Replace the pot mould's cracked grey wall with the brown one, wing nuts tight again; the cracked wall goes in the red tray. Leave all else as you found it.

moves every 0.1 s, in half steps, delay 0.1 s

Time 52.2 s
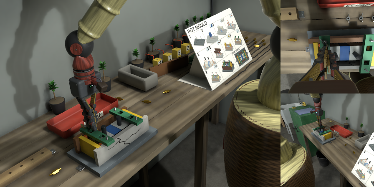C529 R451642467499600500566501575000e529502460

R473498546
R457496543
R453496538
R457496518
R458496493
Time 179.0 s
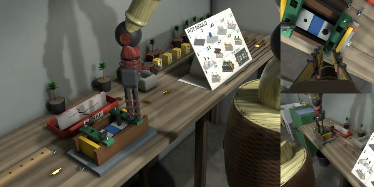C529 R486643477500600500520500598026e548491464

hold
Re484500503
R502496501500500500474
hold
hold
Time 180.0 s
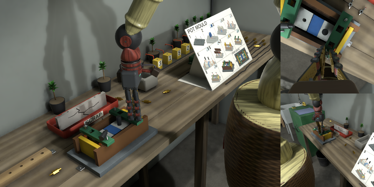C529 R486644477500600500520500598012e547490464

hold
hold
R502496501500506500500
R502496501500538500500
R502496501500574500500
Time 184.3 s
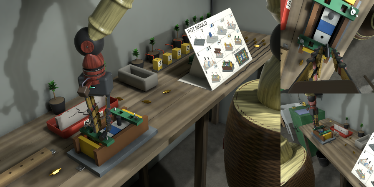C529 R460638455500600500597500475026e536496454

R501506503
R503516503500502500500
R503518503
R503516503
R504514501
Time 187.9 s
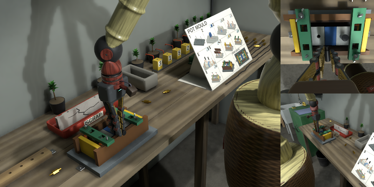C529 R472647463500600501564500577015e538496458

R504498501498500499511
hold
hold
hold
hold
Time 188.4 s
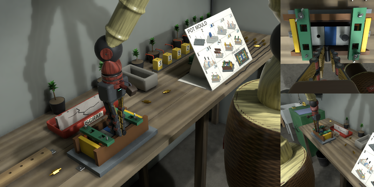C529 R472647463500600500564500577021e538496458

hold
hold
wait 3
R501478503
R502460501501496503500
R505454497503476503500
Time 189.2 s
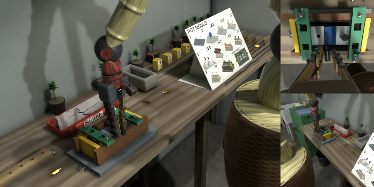C529 R472644463500600500563500577026e540494458

R513462493505452504500
R516476490507426504500
R518488489511408506500
R520498490517402507500
R518496489520406508500
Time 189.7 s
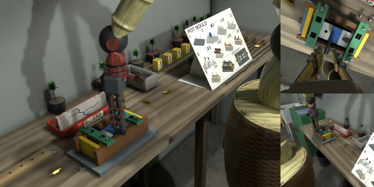C529 R475639460493600506503494600026e548489454

R519498487524418510500
R518500489530430511500
R516502490533442515500
R514502490534454517500
R513502492534464519500
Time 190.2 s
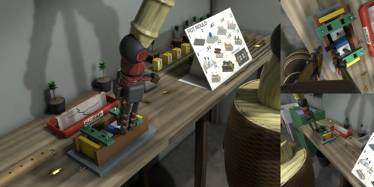C529 R478640458476595521452469582026e557490448

R513502493535470522500
R512504495535476522500
R510506495535480522500
R508508494535486523500
R508510494531490527500
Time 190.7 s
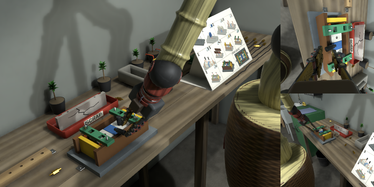C529 R481642456454579541444438555026e570502443

R510510495529494528500
R510510495528498530500e480552462
R509510497528500532500e455550450
R506512495526500531500e441552442
R507512498526500531500e436560436
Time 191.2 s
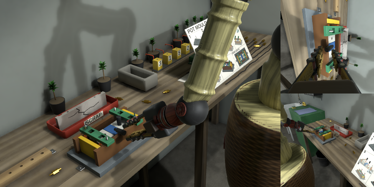C529 R483645454435551556461414534026e564516433

R506512500526500531500e431568432
R506512500526500531500
R506510502528500532500
R506510502528500532500
R505510504525500529500
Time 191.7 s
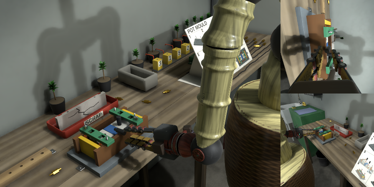C529 R483648453426518565487402512026e552537419

R504506501515500517500e474566475
hold
R504496501501500503500
hold
hold
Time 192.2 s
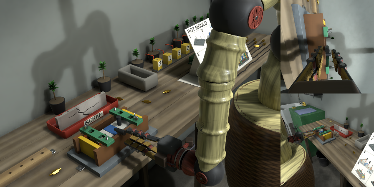C529 R484650453425503566498400502026e549545416

R496498507e489502501
R492500512
R489500515
R490498512
R490496512
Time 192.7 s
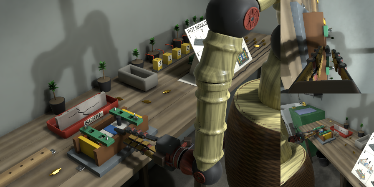C529 R481651456425503566498400502026e546545418

R491496510
R491496510
R493496510
R496498507
Re480498492
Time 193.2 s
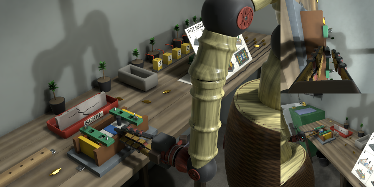C529 R479651458425503566498400502026e545546420

R502496501
R504496501500500500474
hold
hold
hold
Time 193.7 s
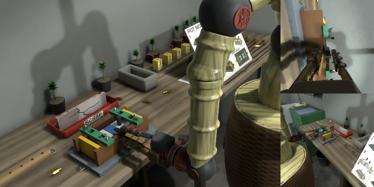C529 R479650458425503566498400502026e544545419

hold
hold
hold
hold
hold
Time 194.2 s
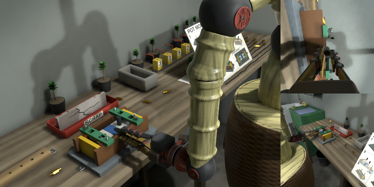C529 R479650458425503566498400502016e544545419

hold
hold
hold
R502484501499500497500
R499470502495500494500
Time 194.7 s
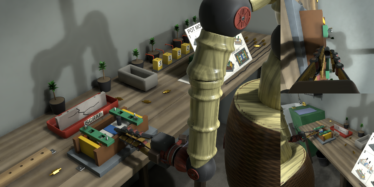C529 R479650458425503566497400502015e544544420

R495464503487500488500
R492470506480500477500
R490474505475502471500
R488476505472502468500
R486478504472500468500
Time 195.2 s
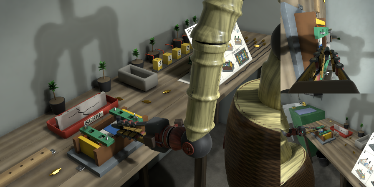C529 R476643459429533562475406522015e551522427

R486478506475498467500
R487480507477498466500
R486482506477498466500
R485484508480496464500
R482484509480494464500
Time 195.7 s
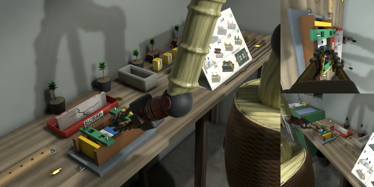C529 R472639460441562552450421537015e557503438

R484484510480492462500
R482484509480490462500
R482486509480488464500
R482488509480488464500
R484490510483488467500
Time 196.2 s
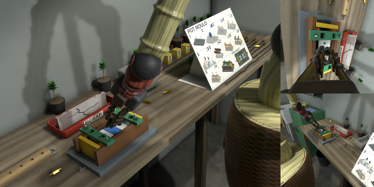C529 R466636462463587532423452543015e551489446

R484494510484488472500
R486496510485488474500
R487494508483488474500
R487494508483488474500
R485496508481486473500
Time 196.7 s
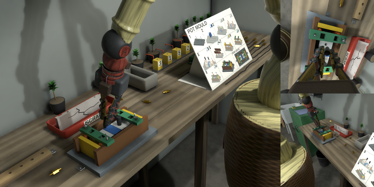C529 R462635465483597516411478539015e540485453

R484496510477484472500
R486502506477484474500
R488508505481486479500
R495516503489492488500
R499516502
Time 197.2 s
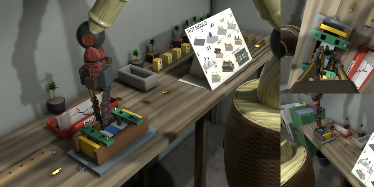C529 R458637466500600500405500531015e531492459

R504512501
R504504501
hold
R501500503
hold
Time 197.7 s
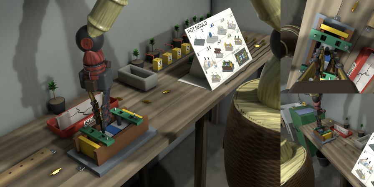C529 R459640466500600500405500531015e530493460

hold
R504498501505500497500
R506502500508500496500
R504504499508500496500
R502504501
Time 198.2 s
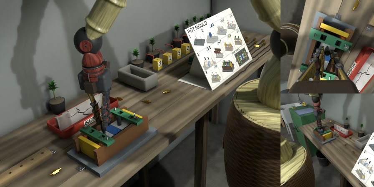C529 R459641466502600504405501531015e528494458

hold
hold
hold
hold
R504498501
R504500501
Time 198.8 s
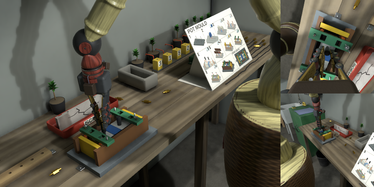C529 R459641466502600504405501531015e528494458

R504502501
R504502501
R504502501
R504502501
R504502501
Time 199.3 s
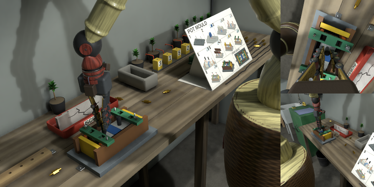C529 R459642466502600504405500531015e528495458

hold
hold
hold
R504500499
R504496499
hold
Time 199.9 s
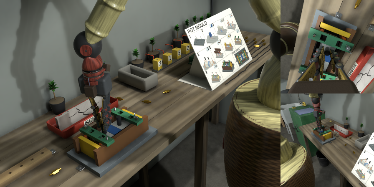C529 R459643466502600504405501531015e527495458

hold
R502496501
R500498500
hold
R501498503
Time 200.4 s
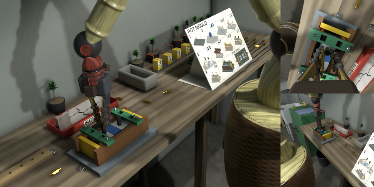C529 R459643466502600504405501531015e527495458

hold
hold
R503496503
R503498503
R506498502
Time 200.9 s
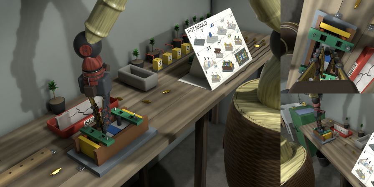C529 R459643466502600504405501531015e527495458

R504498501
R503498499
hold
hold
hold
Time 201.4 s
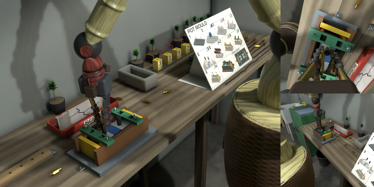C529 R459643466502600504405501531015e527495458

R502498501
R502502501
R504504501
R504504501
R504504501
R504504501
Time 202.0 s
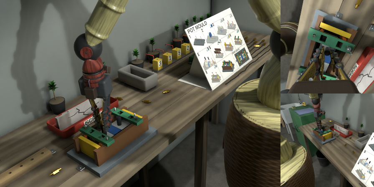C529 R459645466502600504405501531015e526496458

hold
hold
R504506501
R504510501
R504512501
hold
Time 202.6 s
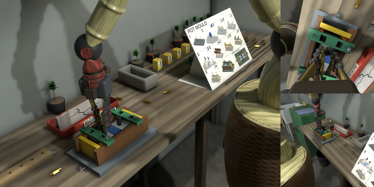C529 R459645466502600504405501531015e526496458

hold
R504504501
R504496501501500498510
R504496501500500500508
hold
hold
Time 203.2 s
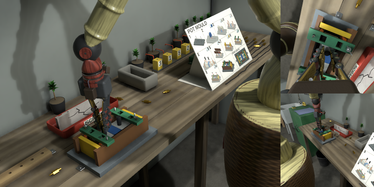C529 R459645466502600504405501531018e526496458

R504494501
hold
hold
hold
R502472501
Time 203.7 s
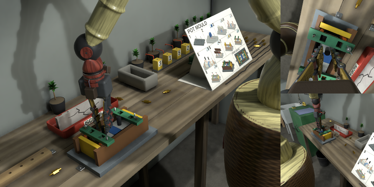C529 R459644466502600504405501531023e526496458

R503450505497506501503
R497446529494536505500
R497466556494572505500
R491482575494596505500
R489494581497606501500
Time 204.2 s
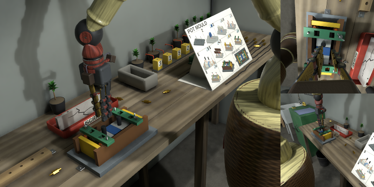C529 R457636477500600500434500575026e531492464

R491498581500610500500
R494498580502612501500
R494496580502612501500
R494498580500612500500
R491506581500610500500
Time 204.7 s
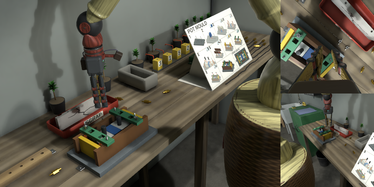C529 R455636496500600500517500598026e529495474

R493522575502602501500
R496552553502572501500
R498578527502538501500
R504582508
R504564499
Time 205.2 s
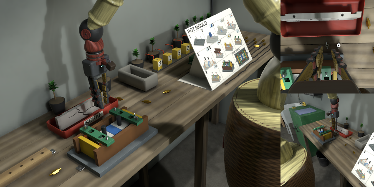C529 R454652508501600500566500575026e522506482

R503532497
R503508499499500502500
R502496501
hold
R502500501500498500500
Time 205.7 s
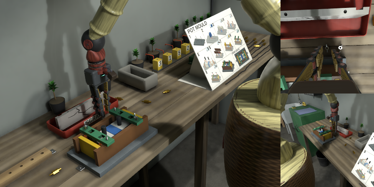C529 R454655507500600500566500575026e521508483

R502514501500488500500
R502530501500480500500
R502538501500482500500
R502534501500490500500
R502530501
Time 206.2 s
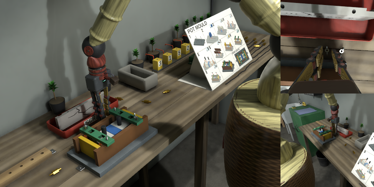C529 R453662507500600500557500582026e517513484

R504526501499498502500
R504514501
hold
hold
R502496501500500500474
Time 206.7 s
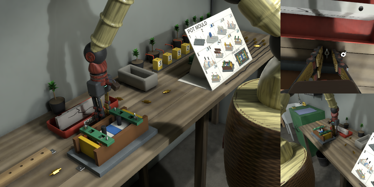C529 R454666507500600500556500583026e516515485

hold
hold
hold
hold
hold
hold
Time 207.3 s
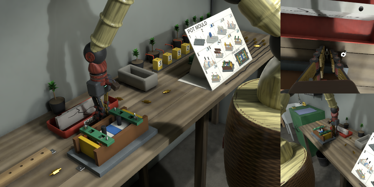C529 R454666507500600500556500583012e516515485

hold
hold
hold
hold
hold
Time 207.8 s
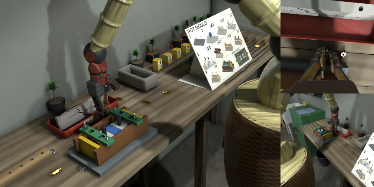C529 R454666507500600500556500583011e516515485

R502470501
R502438501
R502406501
R506394500
R505388497
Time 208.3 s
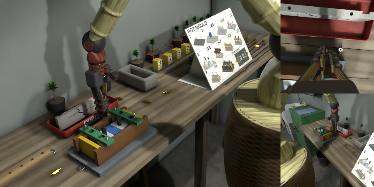C529 R454648507499600500556501583011e523505482

R512394489501504498500
R536426465501510498500
R560462443500514500500
R565494441498514499500
R548506454498512499500
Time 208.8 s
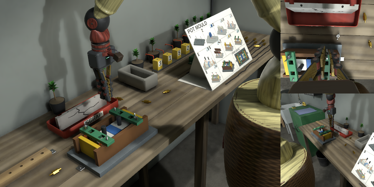C529 R464635498499600501563500578011e535492475

R524514476
R510516495
R501508503
R501502503
hold
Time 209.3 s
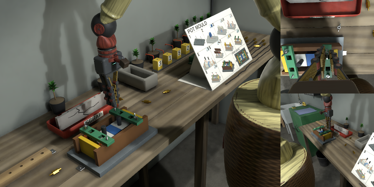C529 R466639495500600500565500576011e535492474

R504496499
hold
hold
R502504501
R504508501
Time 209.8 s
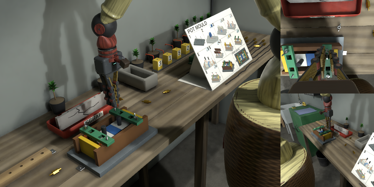C529 R466639494500600500565500576011e534492474

R504510501
R504508501
R504508501
R502508501
hold
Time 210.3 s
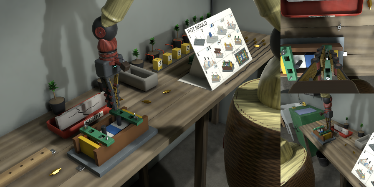C529 R467642494500600500565500576011e533494474

hold
hold
R504500501
R502502501500508500500
R502502501500546500500
R502500501500588500500
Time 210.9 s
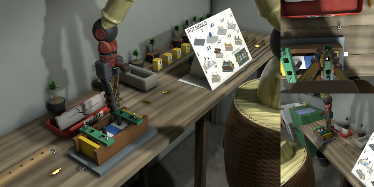C529 R467643495500600500574500567011e532494474

R502500501500610500500
R502500501500608500511
R502500501500570500500
R502498501499530502500
hold
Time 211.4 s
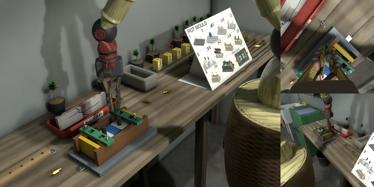C529 R467643494500600500600500504011e532494474

hold
hold
R504494501
R502478501500496500500
R500462500500488500478
